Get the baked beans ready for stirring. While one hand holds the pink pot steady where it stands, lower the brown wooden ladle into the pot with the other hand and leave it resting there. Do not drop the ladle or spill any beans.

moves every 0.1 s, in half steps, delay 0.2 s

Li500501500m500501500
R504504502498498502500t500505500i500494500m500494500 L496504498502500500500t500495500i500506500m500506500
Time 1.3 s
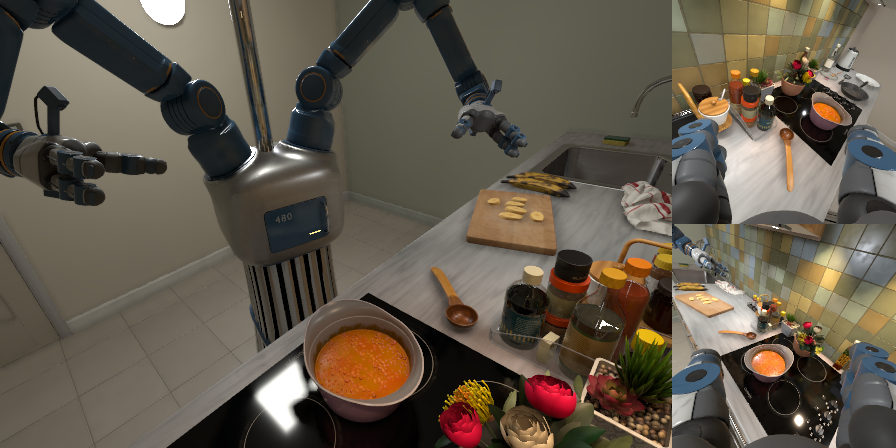C529 R429534353597525495500480402115t500428616i515570617m485570617e378472417 L583556438487537408404471502115t500572616i515429617m485429617e549473507

R510510506494496506500t500511500i500488500m500488500 L492510492504500498500t500488500i500512500m500512500
R520522510488494510500t500511500 L484518486510500494500t500488500i500512500m500512500
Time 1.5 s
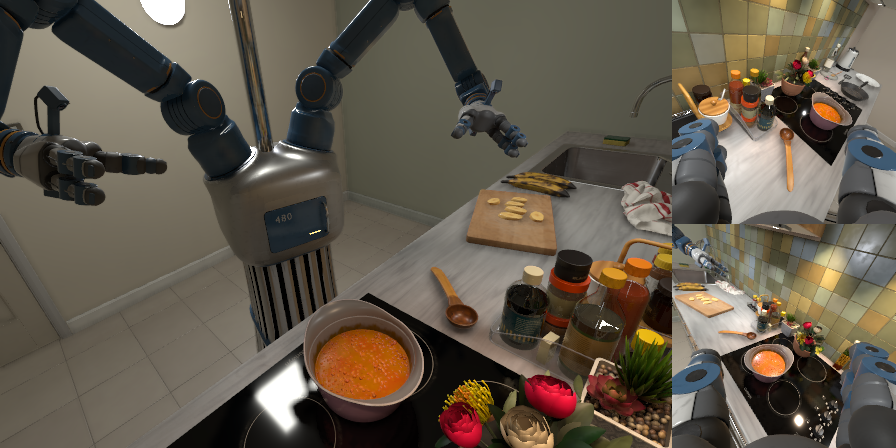C529 R429534353597525495500480402115t500428616i515570617m485570617e378472417 L583556438487537408404471502115t500572616i515430617m485430617e549473507

R530532514484492514500t500510499i500490499m500490499 L476528478514500492500t500489499i500511499m500511499
R540540518480490520500t500510499i500490499m500490499 L470538472518500490500t500490499i500511499m500511499
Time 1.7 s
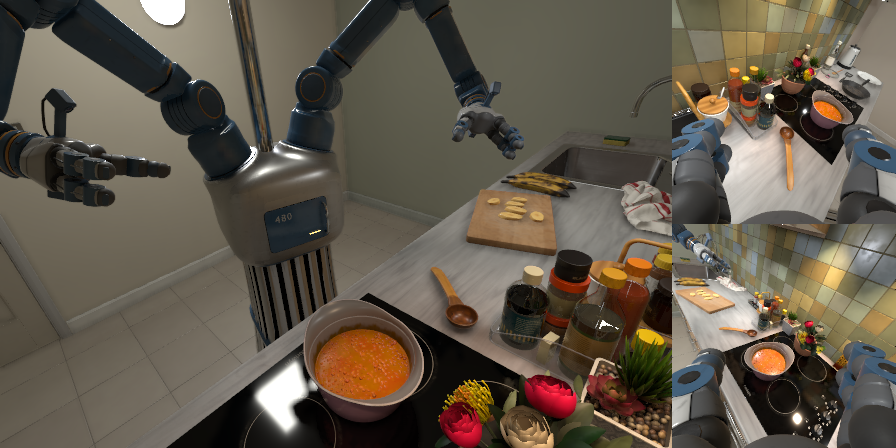C529 R431535354596528496502477403106t500435617i515563618m485563618e379472417 L582557437487540409404472501106t500565617i515437618m485437618e549473507

R544546520476488522500t500511500i500489500m500489500 L468544468522498490500t500489500i500511500m500511500
R546550520474486524500t500511500i500488500m500488500 L466546468522498490500t500488500i500512500m500512500
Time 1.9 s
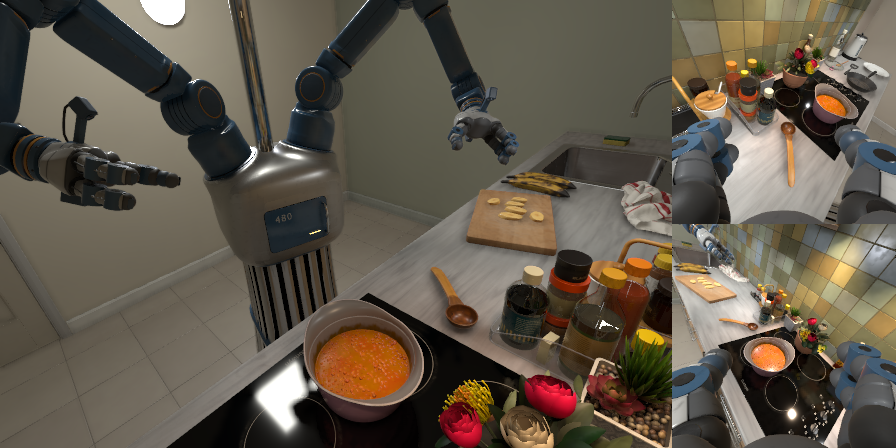C529 R435539356594533497507471404095t500440616i515557618m485557618e380471416 L579561434489545412403475500093t500559616i515443618m485443618e548472505

R546552520474486524500t500512500i500488500m500488500 L466548468522500490500t500488500i500512500m500512500
R546550520474486524500t500511500i500488500m500488500 L468548468524500488500t500489500i500511500m500511500
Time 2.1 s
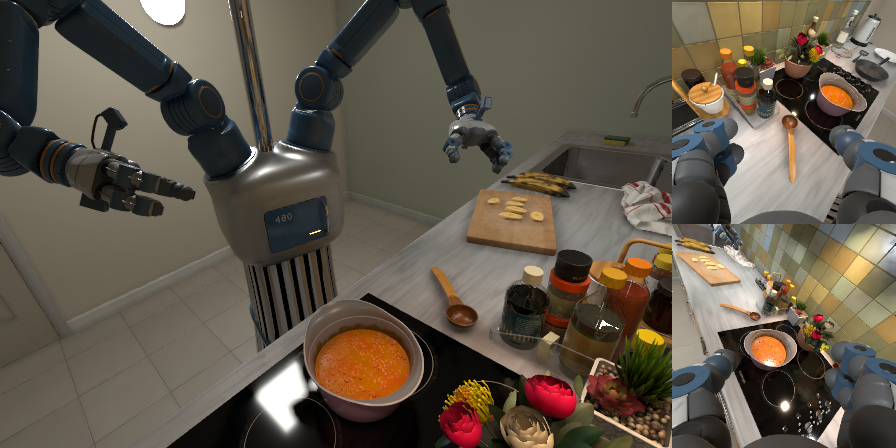C529 R440545358591541498514463408083t500446616i515552617m485552617e381471416 L575566431491553416402479497081t500553616i515449617m485449617e548472503

R546552520474486524500t500512500i500488500m500488500 L468548468524498488500t500495500i500504500m500504500
R546554520474486524500t500512500i500489500m500489500 L468548468522498488500i500502500m500502500
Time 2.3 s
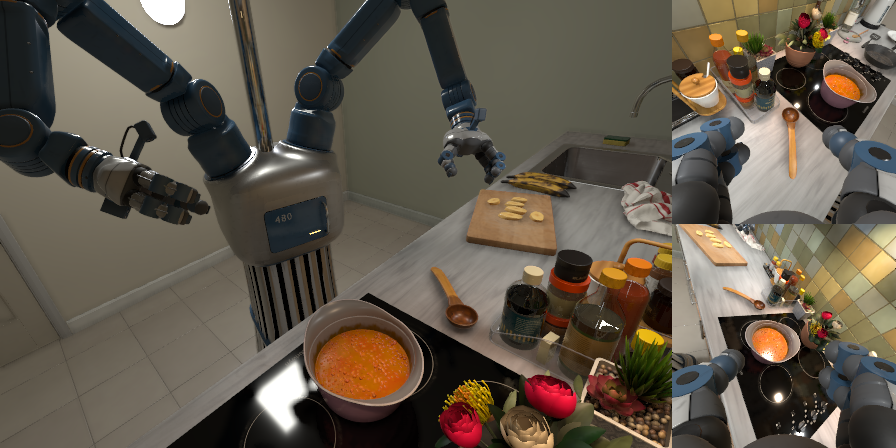C529 R445550360587549498523456413070t500453616i515545617m485545617e383471415 L572571427493560420401483496068t500547616i515456617m485456617e548472500

R544554520476486524500t500503499i500497499m500497499 L470550468522500488500t500498500i500502500m500502500
R544554518474486524500t500509497i500492498m500492498 L472552468522500490500t500491498i500507499m500507499
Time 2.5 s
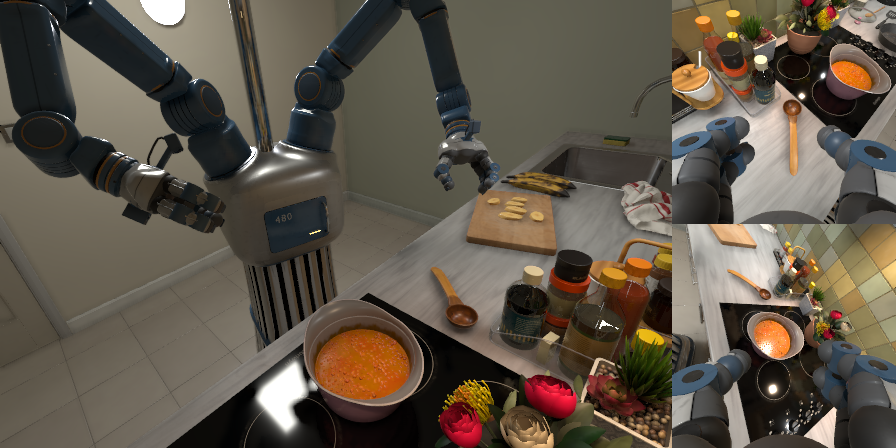C529 R450556362583556498532450419058t500459616i515539618m485539618e385470414 L568577424497567426401488494061t500543616i515459617m485459617e548473496

R544554516474486524500t500503500i500497500m500497500 L472552470522498490500t500497500i500502500m500502500
R542556514474488524500t500507499i500495500m500495500 L474554472522498488500t500495499i500504499m500504499
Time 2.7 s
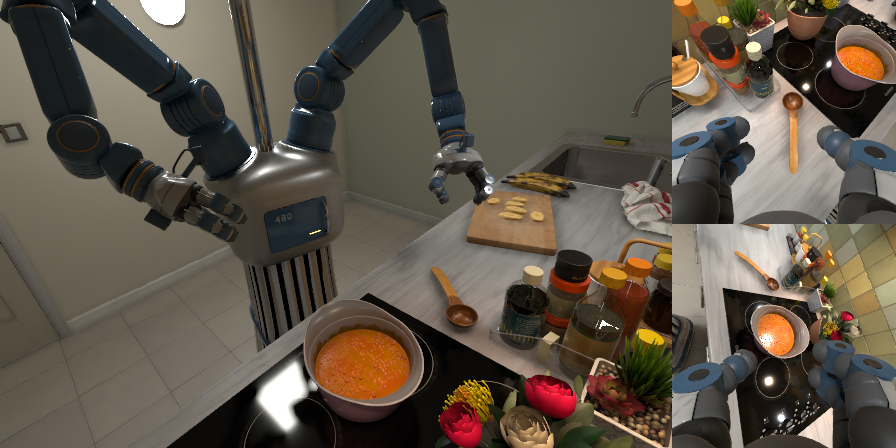C529 R455562364577563496541446426051t500462616i515536617m485536617e388471413 L565582420500573432400493493060t500542616i515459617m485459617e548474492

R540558514474488524500t500500501i500499501m500499501 L476556472524500488500t500502500i500499500m500499500
R538560512474486524500t500504500i500497500m500497500 L478556472524500488500t500502500
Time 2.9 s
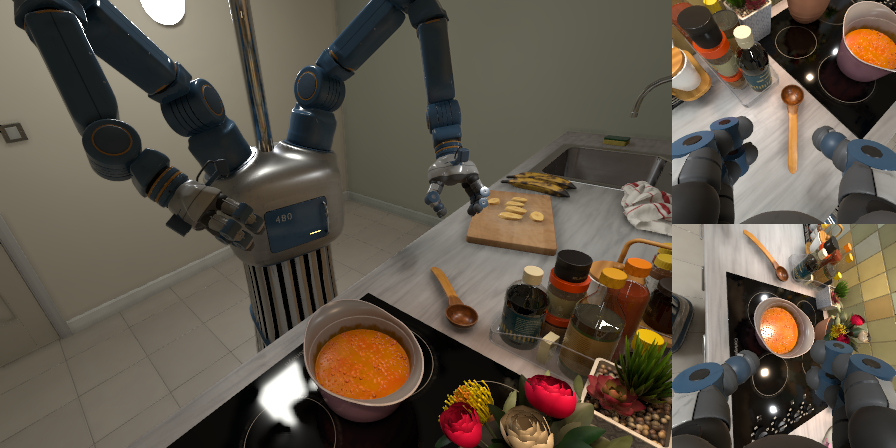C529 R460568365572569494549443434045t500466615i515533617m485533617e390472411 L562588417503578438400498492053t500538615i515462617m485462617e547476485

R538560510474486524500t500499500i500501500m500501500 L480556472522498488500
R534560508474488524500t500499500 L484558474522498488500
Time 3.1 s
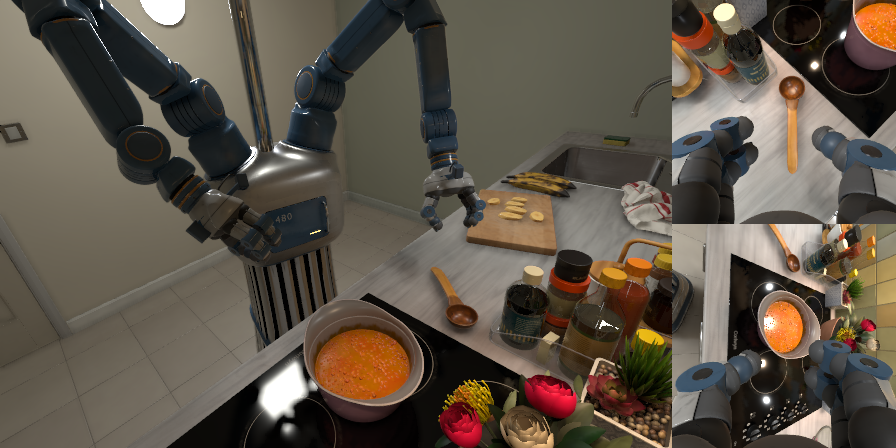C529 R464575367566575490558442442042t500467615i515532617m485532617e393474408 L559595414506584445400503493053t500538615i515463617m485463617e544478475

R532562508474488524500 L488560478522498488500
R528560504476488524500 L492558482520498488500
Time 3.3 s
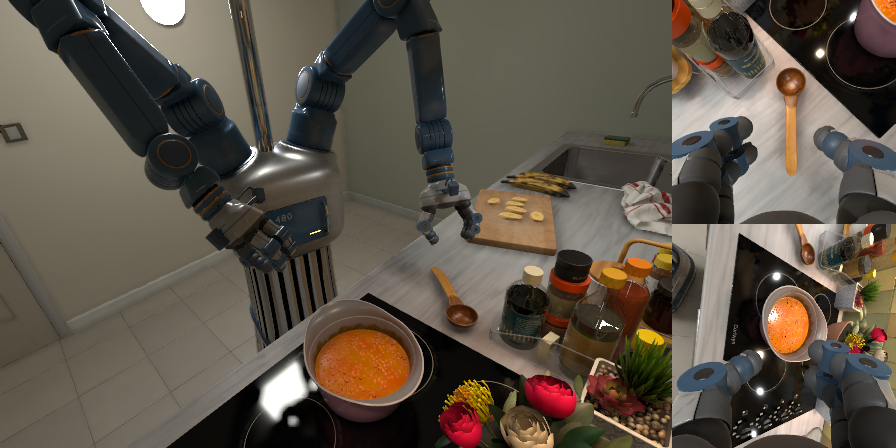C529 R469582368559579486566442451041t500468615i515532617m485532617e396477404 L557601411510587453401508492055t500540615i515462617m485462617e539481464

R524556500478488522500 L494554484518500490500
R516544498482490516500 L498544490516500492500e460540448
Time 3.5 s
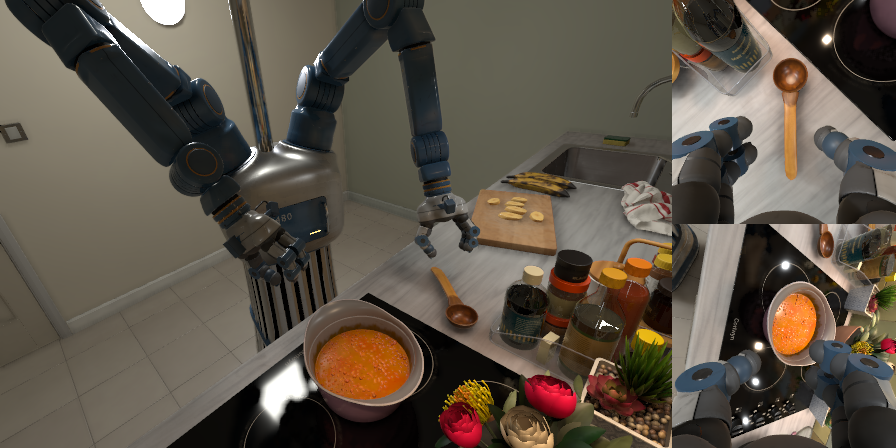C529 R472589369553583481573444460043t500467615i515532617m485532617e398482400 L556608408515591460401513493056t500540615i515462617m485462617e533485454

R510532500488494510500 L500530496512498494500e468530464
R504518500492498506500 L500516498e482516480
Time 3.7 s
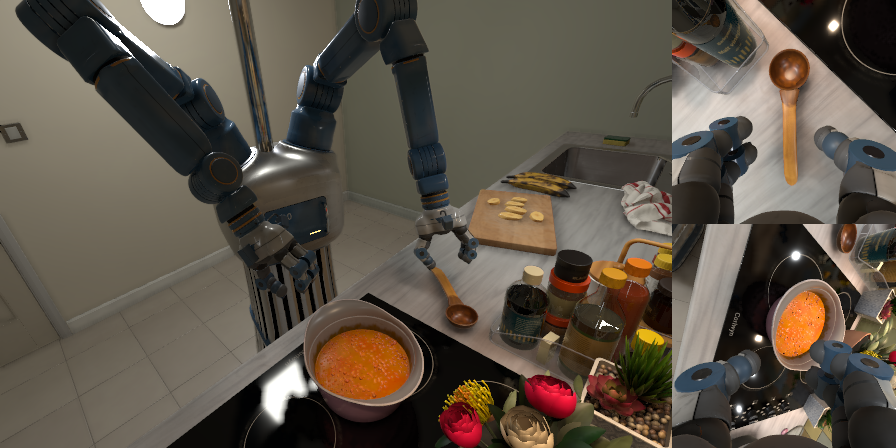C529 R475595368547585477579448468044t500466615i515533617m485533617e403486396 L556614407518592466402516494056t500540615i515462617m485462617e528490447

hold
hold
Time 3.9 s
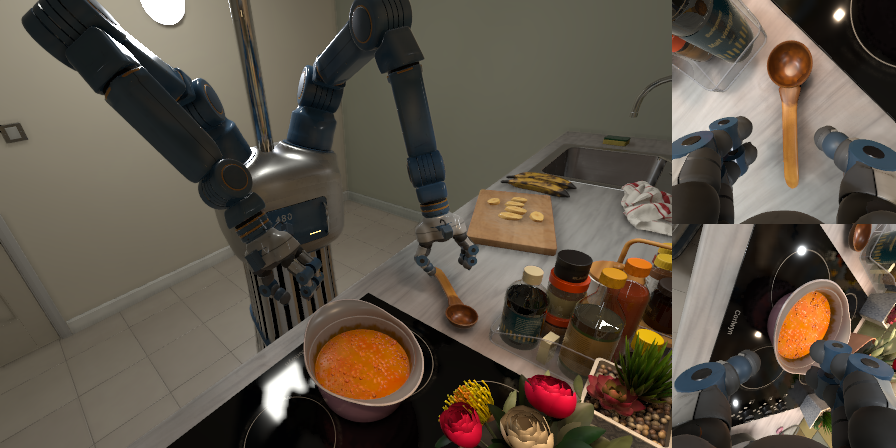C529 R475598368545586474581449471044t500466615i515533617m485533617e405489394 L556617406520593470402519494056t500540615i515462617m485462617e524493443

hold
R500500500 L500500500502500500500
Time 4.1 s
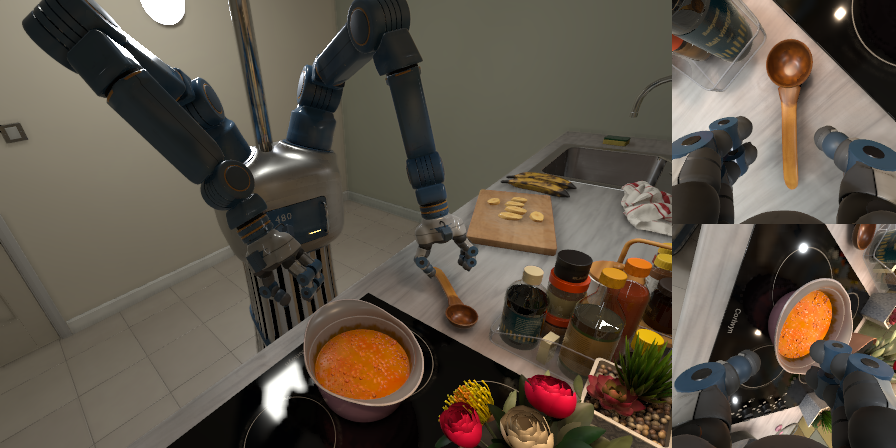C529 R475598368544586473581449472044t500466615i515533617m485533617e406490393 L556617406520593470402519494056t500540615i515462617m485462617e523494442

R500510498t500504500i500496500m500496500 L500508496506502504500t500495500i500505500m500505500
R502522498 L502516494510502508500
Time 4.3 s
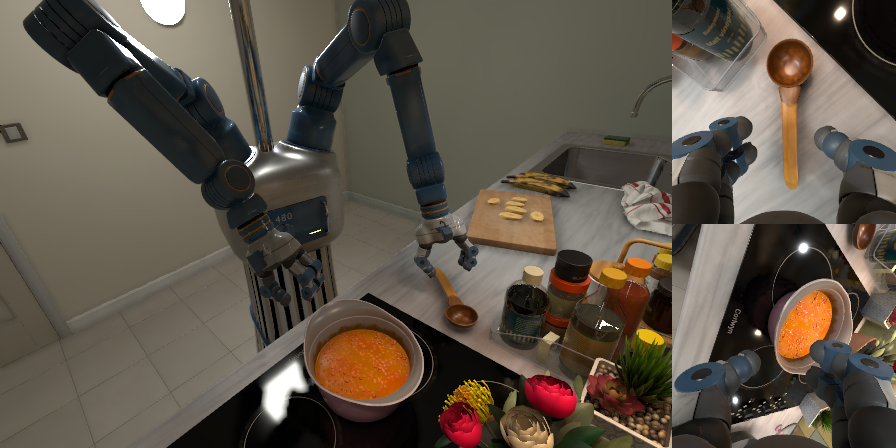C529 R476598368544586473581449472044t500466615i515533617m485533617e406490393 L556617406520593470402519494056t500540615i515462617m485462617e523494442

R508532494i500496500m500496500 L506524492516500510500
R512540492t500504500i500496500m500496500 L506528492520500512500t500496500i500504500m500504500
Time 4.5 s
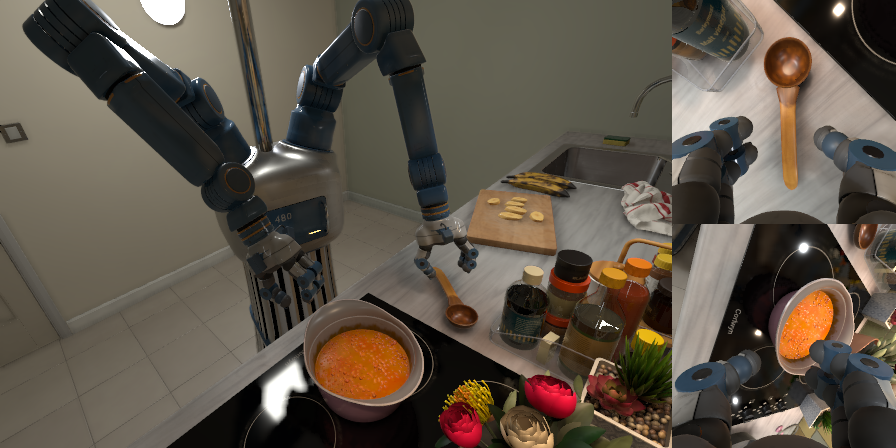C529 R475600368544586473581449472042t500467615i515532617m485532617e406491393 L556618406518595473402517495053t500539615i515463617m485463617e526495443

R514542490t500504500i500496500m500496500 L506530494522500514500t500496500i500504500m500504500
R516538490i500496500m500496500 L504530496520500514500t500496500i500504500m500504500
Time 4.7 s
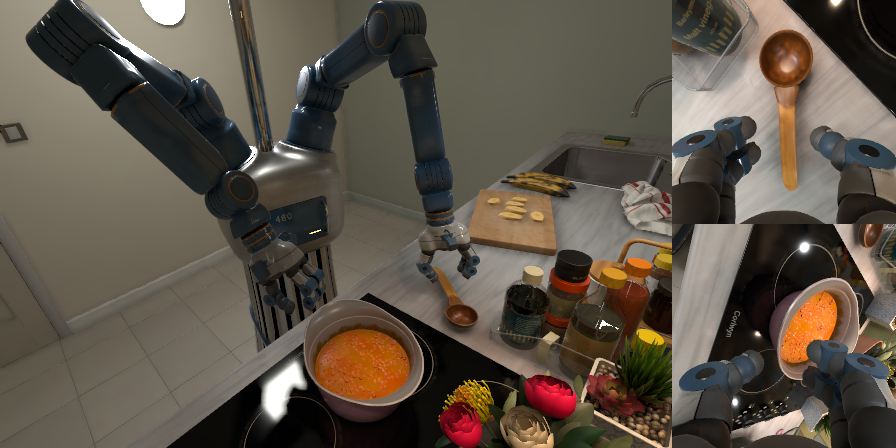C529 R477604367544586473581449472037t500470615i515529617m485529617e406494391 L556621404514597479401514496048t500536615i515466617m485466617e532498445

R516530492t500504500i500495500m500495500 L502528498516500514500t500496500i500504500m500504500
R514524494t500504500 L500528498514500510500t500496500i500504500m500504500
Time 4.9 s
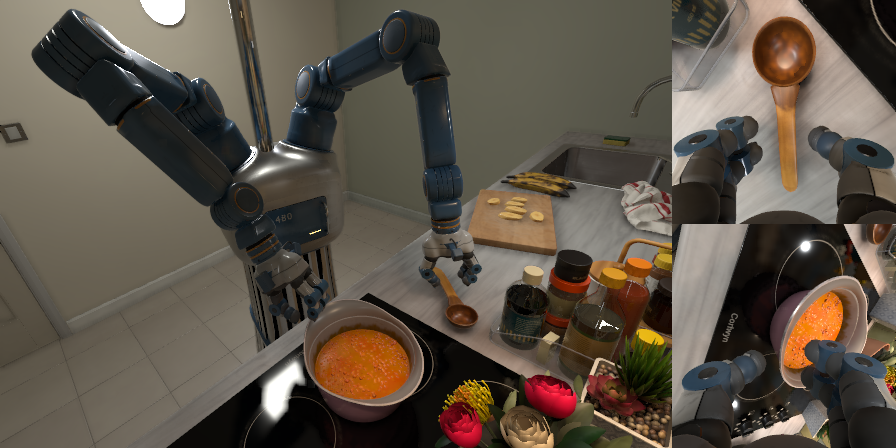C529 R478608366544586473581449472033t500472615i515528617m485528617e408499389 L557624404509599487400509497044t500534615i515468617m485468617e540503449

R510518496i500495500m500495500 L498526500t500496500i500504500m500504500
R506512498t500504500i500495500m500495500 L498520500502500502500t500496500i500504500m500504500
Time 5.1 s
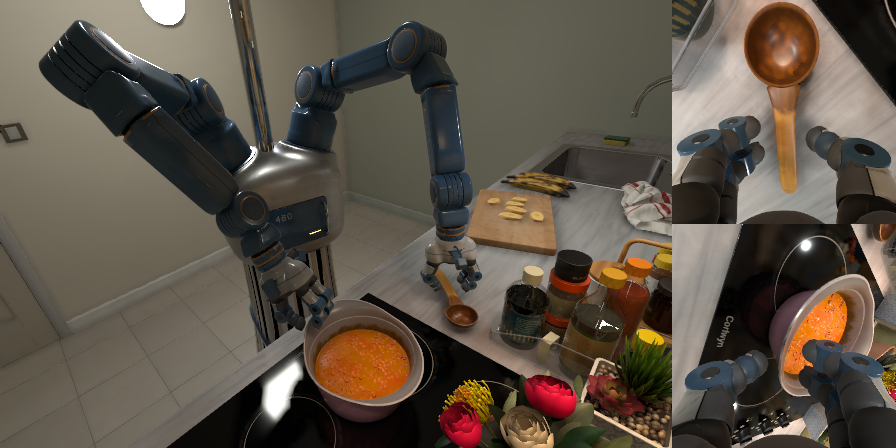C529 R480612365544586473581449472029t500474615i515525617m485525617e409503388 L557628403504600493400504497039t500532615i515470617m485470617e545509451

R502504498t500504500i500495500m500495500 L500510500t500496500i500504500m500504500
Rt500504500i500495500m500495500 Lt500496500i500504500m500504500
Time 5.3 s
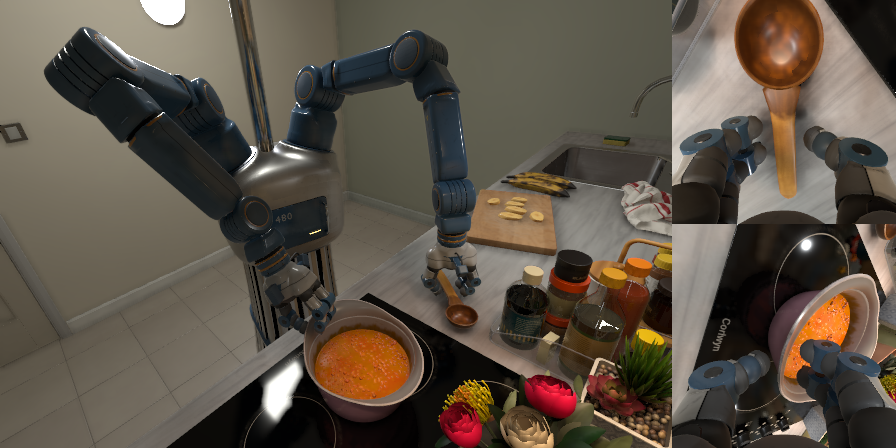C529 R481614364544586473581449472025t500476615i515523617m485523617e411505387 L557631403503600495400503497035t500530615i515472617m485472617e546513450

Rt500504500i500495500m500495500 Lt500496500i500504500m500504500
Rt500504500i500495500m500495500 Lt500496500i500504500m500504500
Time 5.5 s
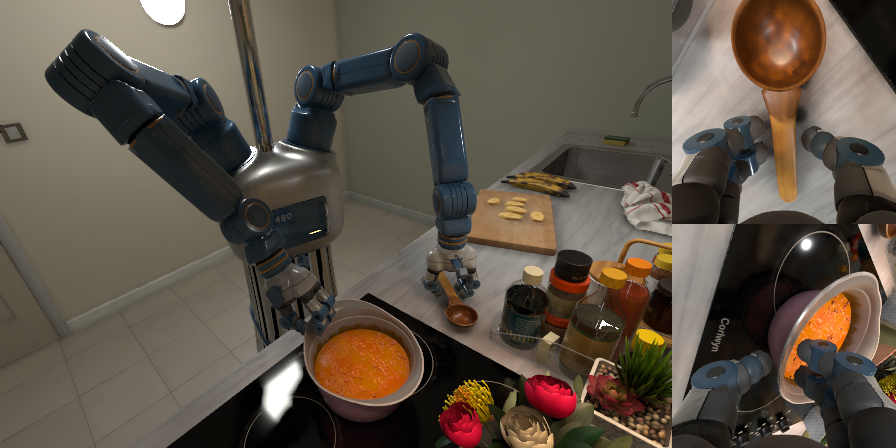C529 R481614364544586473581449472020t500478615i515521617m485521617e411506387 L557631403502600495400502497031t500527615i515474617m485474617e546514450

Rt500504501i500499500m500495500 Lt500496500i500504500m500504500
Rt500504500m500494501 Lt500496500i500504500m500504500
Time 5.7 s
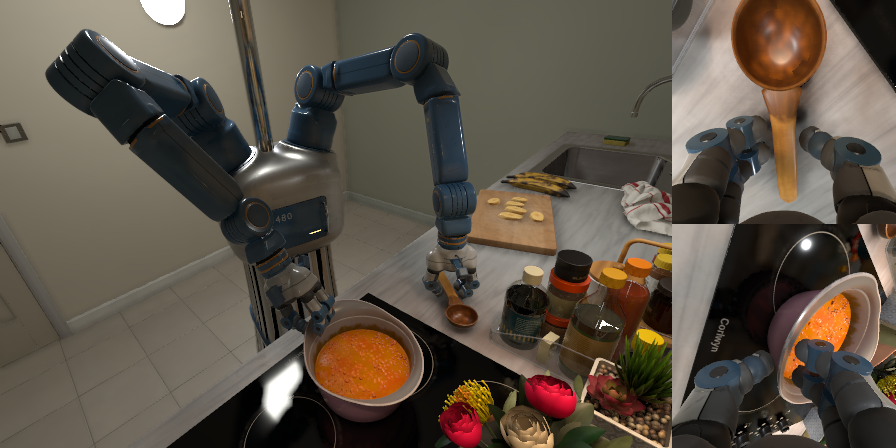C529 R481614364544586473581449472016t500480615i515519618m485518618e411506387 L557631403503600495400502497027t500525615i515476617m485476617e546514450

Rt500504500m500493502 Lt500496500i500505500m500505500
Rt500505500m500493502 Lt500496500i500505500m500505500
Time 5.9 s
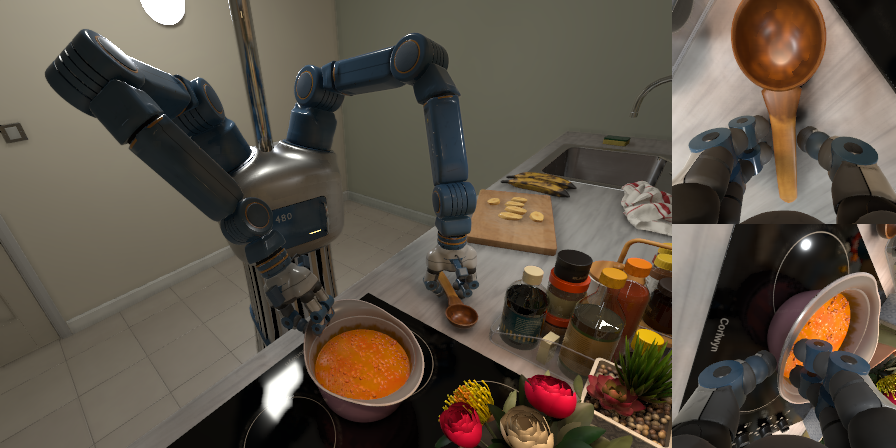C529 R481614364544586473581449472013t500482616i515518618m485516618e411506387 L557631403503600495400502497023t500523616i515478617m485478617e546514450

Rt500505500m500493500 Lt500501500i500505500m500503500
Rt500505500m500493498 Lt500497499i500502499m500502499
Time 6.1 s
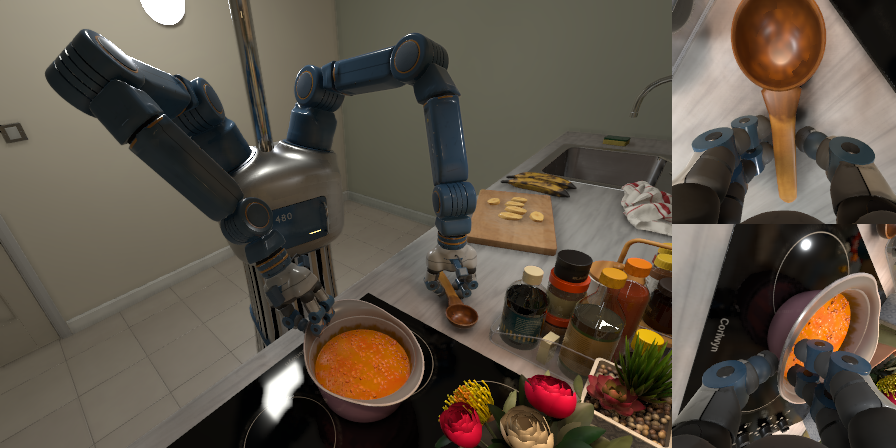C529 R481614364544586473581449472010t500484616i515519618m485513620e411506387 L557631403503600495400502497020t500522616i515479617m485479617e546514450

Rt500505500m500498499 Lt500494496i500504497m500504497
Rt500502499i500497499m500497499 Lt500490495i500505496m500506496
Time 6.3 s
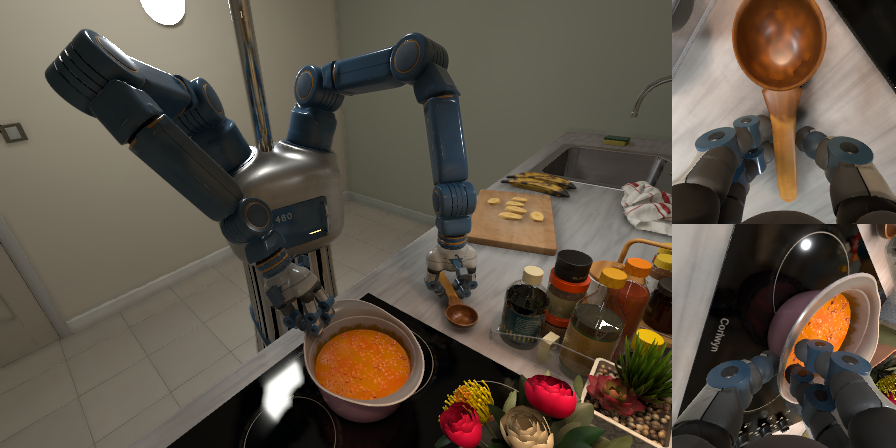C529 R481614364544586473581449472006t500486616i515519618m485512621e411506387 L557631403503600495400503497019t500522616i515481618m485480618e546514450

Rt500505496i500494497m500493497
Rt500507494i500491496m500488495 Li500506497m500507497
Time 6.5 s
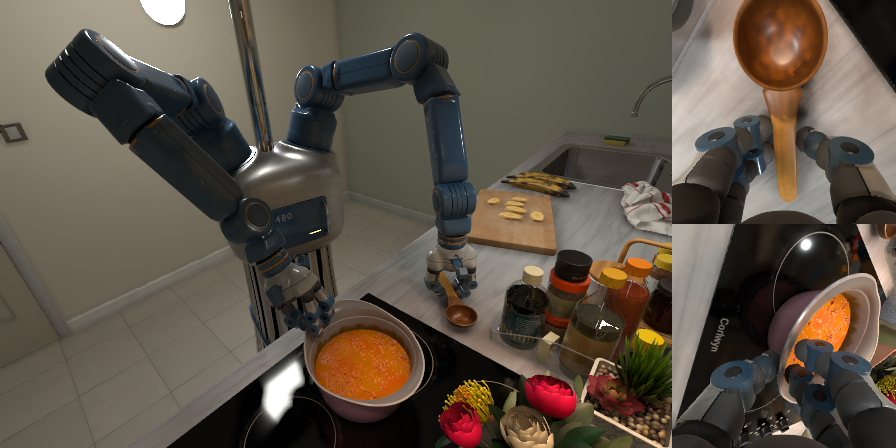C529 R481614364544586473581449472005t500488617i515519618m485512621e411506387 L557631403503600495400502497018t500521615i515481617m485481617e546514450

Rt500508494m500488494 L500496500i500507497
L500486500
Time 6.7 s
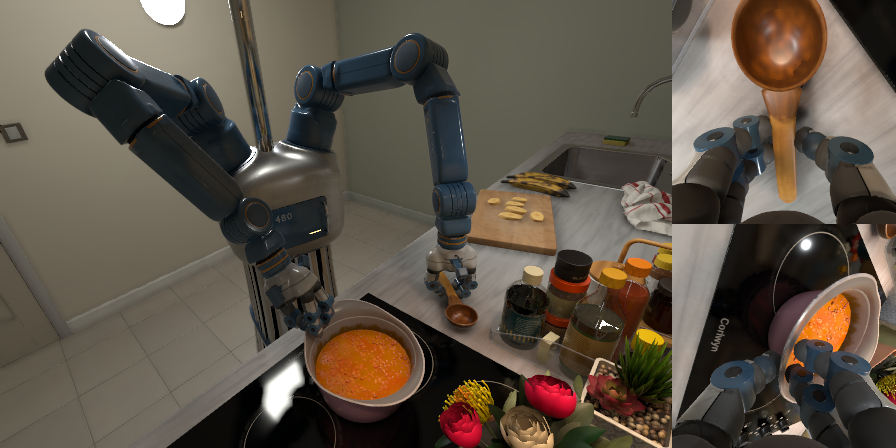C529 R482614364544585473581449472004t500488616i515518618m485512621e411506387 L557631403503600495400502497017t500520615i515481617m485480617e546514450

L498472500
Rt500509494 L494454496
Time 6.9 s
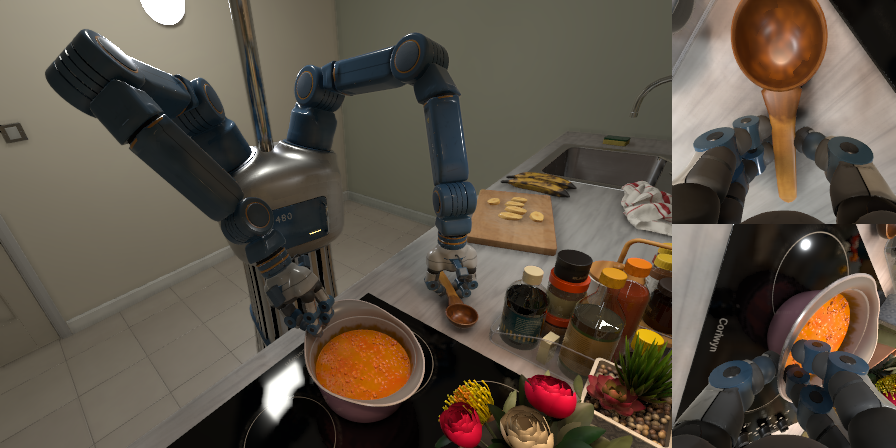C529 R482614364545585473581449472002t500488616i515516617m485509620e411506387 L557631403503600495400502497017t500520615i515481617m485480617e546514450

Ri501495498m500492496 L492438490500504498500
L482422482498512496500e478440504
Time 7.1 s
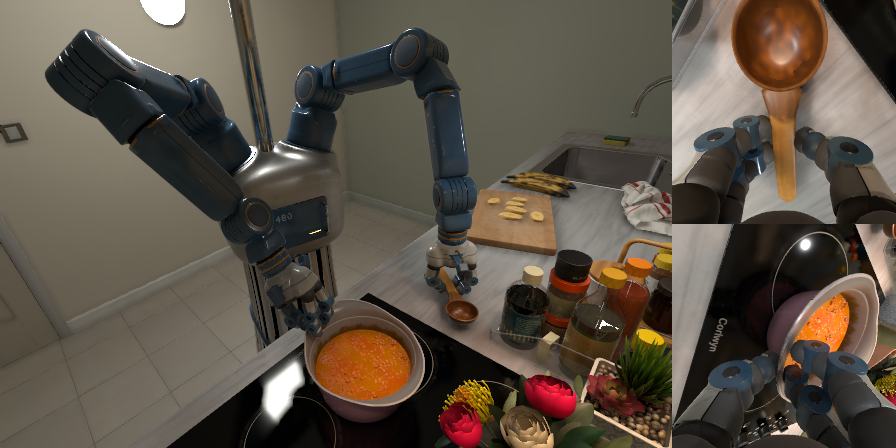C529 R482614364545585473581449472002t500487616i515515617m485509620e411506387 L557627403503600495400502497017t500520615i515481617m485480617e546512451

L470412470496522494500
L460416458494528490500
